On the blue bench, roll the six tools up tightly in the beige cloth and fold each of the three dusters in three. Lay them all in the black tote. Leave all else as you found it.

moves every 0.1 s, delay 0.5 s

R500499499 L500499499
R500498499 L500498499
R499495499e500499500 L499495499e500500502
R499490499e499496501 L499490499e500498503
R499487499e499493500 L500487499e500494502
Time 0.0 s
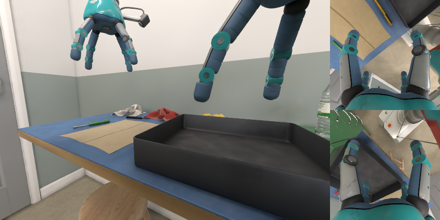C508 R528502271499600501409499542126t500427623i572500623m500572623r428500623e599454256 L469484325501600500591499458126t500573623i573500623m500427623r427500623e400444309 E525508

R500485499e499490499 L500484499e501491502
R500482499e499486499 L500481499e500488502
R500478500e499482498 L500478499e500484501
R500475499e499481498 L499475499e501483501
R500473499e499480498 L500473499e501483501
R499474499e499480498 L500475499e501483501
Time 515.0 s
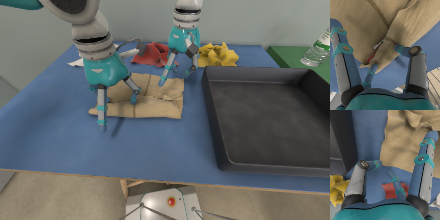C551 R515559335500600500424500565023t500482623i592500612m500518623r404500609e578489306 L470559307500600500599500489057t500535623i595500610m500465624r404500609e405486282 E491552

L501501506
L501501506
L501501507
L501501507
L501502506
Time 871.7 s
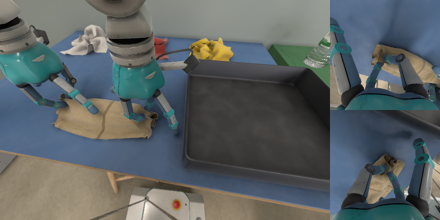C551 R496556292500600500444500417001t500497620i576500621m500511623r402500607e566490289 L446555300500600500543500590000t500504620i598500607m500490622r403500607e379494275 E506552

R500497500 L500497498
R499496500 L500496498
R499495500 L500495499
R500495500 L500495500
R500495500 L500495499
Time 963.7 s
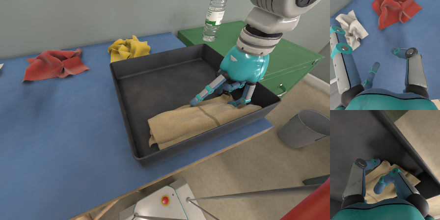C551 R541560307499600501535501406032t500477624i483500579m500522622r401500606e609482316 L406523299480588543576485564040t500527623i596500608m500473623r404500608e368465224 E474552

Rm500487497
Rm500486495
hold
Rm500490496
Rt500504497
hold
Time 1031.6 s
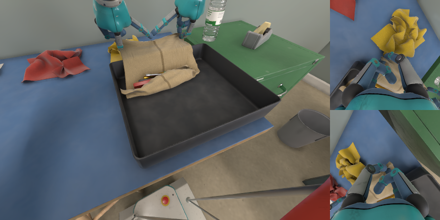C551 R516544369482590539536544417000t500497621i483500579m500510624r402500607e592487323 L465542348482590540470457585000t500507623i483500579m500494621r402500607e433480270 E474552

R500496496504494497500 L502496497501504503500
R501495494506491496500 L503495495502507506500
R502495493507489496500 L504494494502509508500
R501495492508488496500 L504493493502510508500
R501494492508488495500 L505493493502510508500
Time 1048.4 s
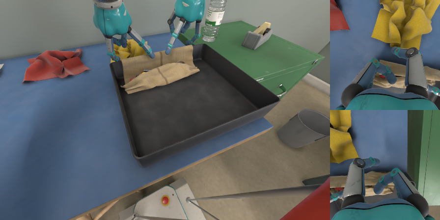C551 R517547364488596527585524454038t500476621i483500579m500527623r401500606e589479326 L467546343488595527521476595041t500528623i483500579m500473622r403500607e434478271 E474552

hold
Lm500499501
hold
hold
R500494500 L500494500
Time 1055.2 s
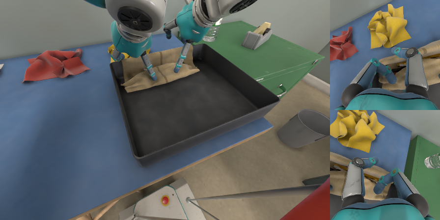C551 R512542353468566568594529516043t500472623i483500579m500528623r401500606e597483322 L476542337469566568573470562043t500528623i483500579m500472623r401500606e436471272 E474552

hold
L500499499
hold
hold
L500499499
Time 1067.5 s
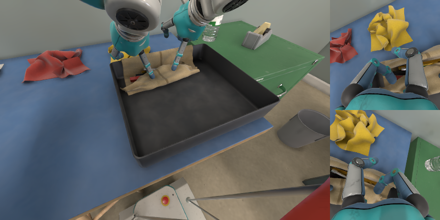C551 R510542356468566568594529516043t500472623i483500579m500528623r402500607e595483323 L474542340469566568573470562043t500528623i483500579m500472623r401500606e436472272 E474552

hold
R500499500
hold
hold
R500498500 L500498501
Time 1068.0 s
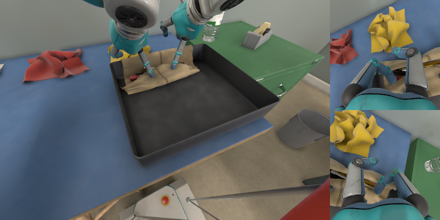C551 R510542357468566568594529515043t500472623i483500579m500528623r402500607e594483323 L474542342470566568573470561043t500528623i482500579m500472623r400500605e436472272 E474552

R500498501 L499498501
R499498502 L499498502
R499498502 L499498503
R499497501 L499498503
R499497501 L499498502
R500498501 L499498502
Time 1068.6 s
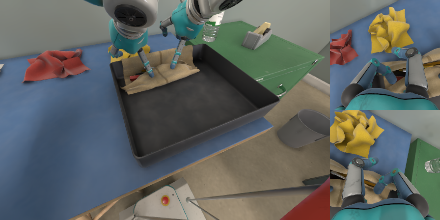C551 R510542358468566568594529516043t500472623i483500579m500528623r402500607e594483324 L473542342470566568573470562043t500528623i483500579m500472623r399500604e436472272 E474552

R500499501 L499499502
hold
hold
hold
R500498500 L500499500
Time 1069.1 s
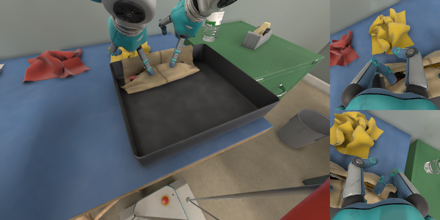C551 R509541359468566568594529516043t500472623i483500579m500528623r402500607e594483324 L473541344469566568573470562043t500528623i483500579m500472623r400500605e436472272 E474552

L500498500
R499497501 L499497501
R499496501 L499496502
R499496501 L499496502
R499497501 L500497501
R500497501 L500497501
L500498501
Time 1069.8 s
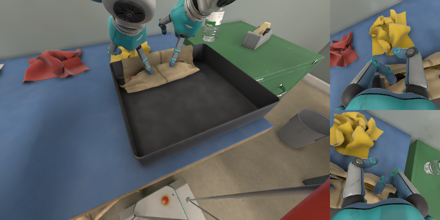C551 R509541359468566568594529516043t500472623i483500579m500528623r402500607e594482324 L473541344469566568573470562043t500528623i482500579m500472623r401500606e436472272 E474552

R500498500 L500498500
hold
hold
hold
R501493498 L501495498
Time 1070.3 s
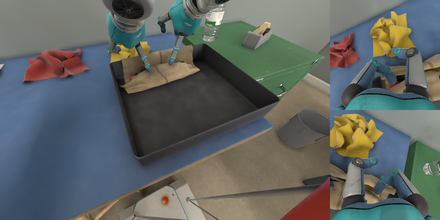C551 R508540360468566568594529516043t500472623i483500579m500528623r402500607e593482324 L472540346469566568573470562043t500528623i483500579m500472623r401500606e436471272 E474552

R502488496499500500500 L501490496
R505487494497503501500 L502488493500499499500
R506490492495506502500 L502488491499498498500
R506494493492509504500 L501492492498495495500
R505497494490511505500 L501497493497493492500
R505499494490511505500 L501499492496492491500
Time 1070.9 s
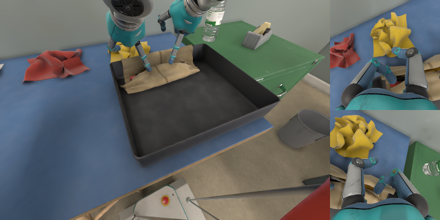C551 R509538360468566568594529515043t500472623i483500579m500528623r402500607e594480324 L472538345469566568573470562043t500528623i482500579m500472623r401500606e435470272 E474552

R505499494490511505500 L501499491496492491500
R506499494489512505500 L500500490496491491500
R507500494489512505500 L501500490496491491500
R507500494490512505500 L501500490496492491500
R506499494490512505500 L501500490497492491500
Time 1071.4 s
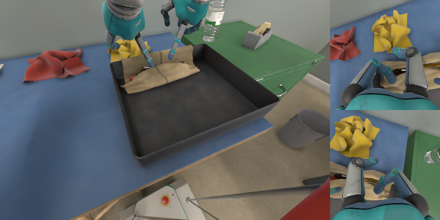C551 R511536356474574562593537494043t500472623i483500579m500528623r402500607e595479324 L473536341470572562563466570043t500528623i482500579m500472623r401500606e433468272 E474552

R505499494489511505500 L500500490497492492500
R505500494490511505500 L501501490496492492500
R506501494491512505500e503507497 L501501492496492491500
R505501494491513504500e502507498 L501501492496492491500
R504502494491514504500 L501501491496491492500
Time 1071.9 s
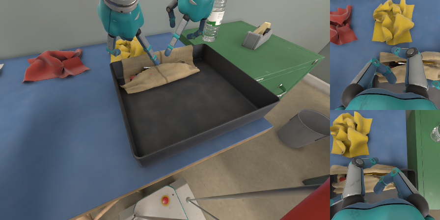C551 R515536353479583552584542465043t500472623i483500579m500528623r402500607e596479324 L473537335475581552544462581043t500528623i483500579m500472623r401500606e429470271 E474552

R504502494492515503500 L502502491496490493500
R504503494493515503500 L503503492497490494500
R504503494493514502500 L503504492497490494500
R504503494493514502500 L503504492496489494500
R504503494493515503500 L502504492496489494500
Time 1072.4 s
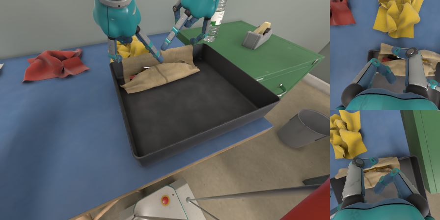C551 R517538350482590541568541439043t500472623i483500579m500528623r402500607e598480323 L473538330481589542524463590043t500528623i482500579m500472623r401500606e425472271 E474552

R504503494493515503500 L502504492496490494500
R503502494493514503500 L502503493496490494500
R502502495493513502500 L502503494497491494500
R503502496494512502500 L503503494497492495500
R503502497496509502500 L502502495498493496500
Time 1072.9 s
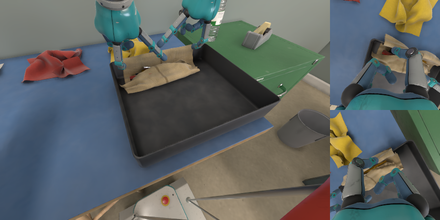C551 R520540347488594532545534418043t500472623i483500579m500528623r402500607e597483322 L475541326484593532501468595043t500528623i483500579m500472623r401500606e425476270 E474552

R502501497497506501500 L502501496499495497500
R501499498
hold
R501498499500500500500
hold
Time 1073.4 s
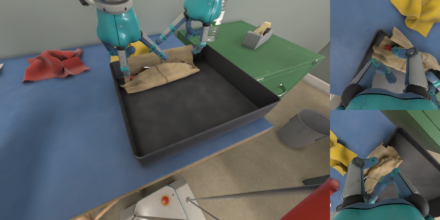C551 R521542344490597524523525406043t500472623i483500579m500528623r402500607e598485321 L476543323489597524482475595043t500528623i482500579m500472623r401500606e424479269 E474552

hold
R500498501502497500500 L499497501500503502500
R499496504504494499500 L498495503501506504500
R499494506506490498500 L497494505503509505500
R499493507508487498500 L496493506504511507500
R499493508508486498500 L496492507504512508500
R499493508508486497500 L496492507504513508500
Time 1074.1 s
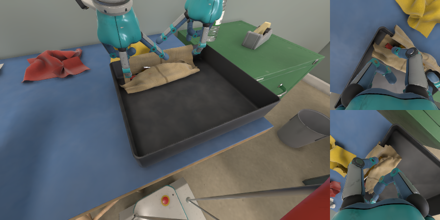C551 R521542344490597523522525406043t500472623i483500579m500528623r402500607e598485321 L476543323489597523482475595043t500528623i483500579m500472623r401500606e424479269 E474552

R499493508508486497500 L495492508504513507500
R499493508509486498500 L495492508504512507500
R499493508509486498500 L496491507504512508500
R499493508508486498500 L496491507504512508500
R499493508508486497500 L495493507503513508500
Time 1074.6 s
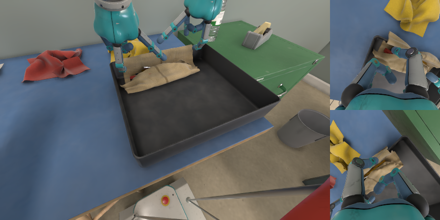C551 R521540348488594532542534416043t500472623i483500579m500528623r402500607e598482322 L474540326484594531503469595043t500528623i483500579m500472623r401500606e424475270 E474552

R499494508509486497500 L494494507503513508500
R500495508509486497500 L494495506503512508500
R500496509509487496500 L494496506503511509500
R500497509509488495500 L494497506503510510500
R500499509510488494500 L493499506503510511500
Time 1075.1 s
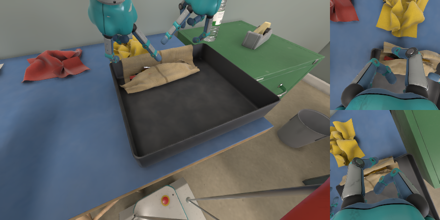C551 R520536353482589543564543437043t500472623i483500579m500528623r402500607e600479322 L471537331479588543530464588043t500528623i483500579m500472623r401500606e424470271 E474552

R500499509510489494500 L492499506502510511500
R499500509510489494500 L492499506502510511500
R499500510510488494500 L492500505503510510500
R500500509510488495500 L493500505503511510500
R500499509510489495500 L493499505502511511500
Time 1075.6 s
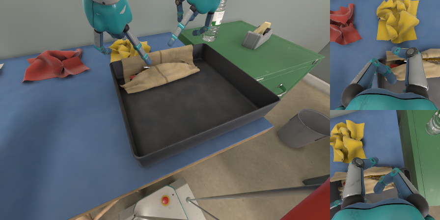C551 R519535359478581553583545466043t500472623i483500579m500528623r402500607e601477322 L467535336474581553557468576043t500528623i483500579m500472623r401500606e424467271 E474552

R500500509510489494500 L493499505502510511500
R500499508510488494500 L494500504502510511500
R501500506510489494500 L495502503502510510500
R500504506508492496500 L496507503502506506500
R500509506504495498500 L496513503e503506500
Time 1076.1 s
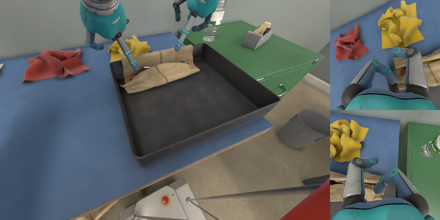C551 R519535364474574562591540491043t500472623i483500579m500528623r402500607e602477321 L463535339470573562575478563043t500528623i483500579m500472623r401500606e424465271 E474552

R499511504e496501502 L498513501
R500509502e494498503 L500509499
R500504500 L500504499
hold
hold
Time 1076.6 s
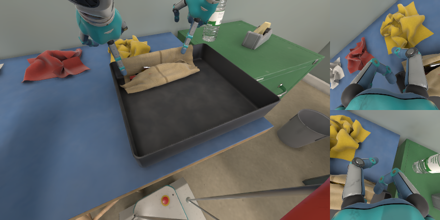C551 R519537369469566568594530514043t500472623i483500579m500528623r402500607e602478321 L460538342469566569586489550043t500528623i482500579m500472623r401500606e425466271 E474552

hold
hold
R501500498503500501500 L500501499
R502501496505500502500 L500503499
R503501493505500502500 L501503497
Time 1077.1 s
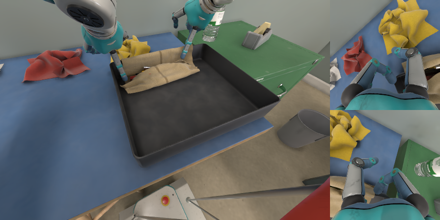C551 R519541370468566568594529515043t500472623i483500579m500528623r402500607e601477322 L459542342469566569586488550043t500528623i483500579m500472623r401500606e426468271 E474552

R504501492504500502500 L502503494
R504501492503500502500 L504502492
R505500491 L505500491
R505500491 L505500490r498500498
R505500491 L505499490
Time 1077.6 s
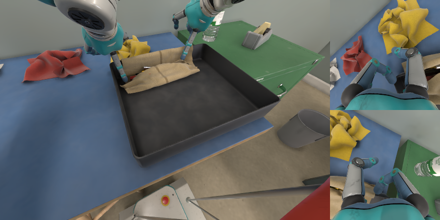C551 R519541369467563571594530517043t500472623i483500579m500528623r402500607e602480321 L459543342469566569586488550043t500528623i483500579m500472623r401500606e426469271 E474552

R505500491 L505499491
R505500492 L505499491
R504500492 L505499490
R504500491 L505499490
R505500491 L505499491
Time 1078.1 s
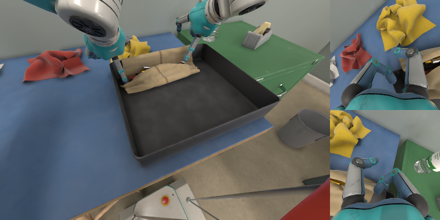C551 R521542364466560573593531518043t500472623i483500579m500528623r402500607e605481319 L461544338469566569586488550043t500528623i482500579m500472623r405500610e426469271 E474552

R505499491 L505498491
R504499491 L505498491
R504499491 L504498491
R505500491 L505498491
R505500491 L505499491
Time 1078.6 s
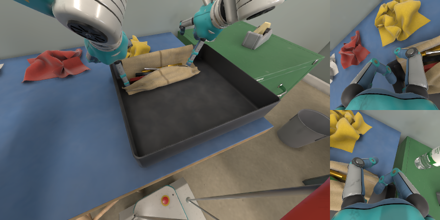C551 R524543360466560573593531518043t500472623i483500579m500528623r402500607e608481317 L463544334469566569586488550043t500528623i483500579m500472623r405500610e426469271 E474552

R504499492 L504499491
R503499493 L503498493
R503499494 L503498495r498500497
R502499496 L502498496
R501499498
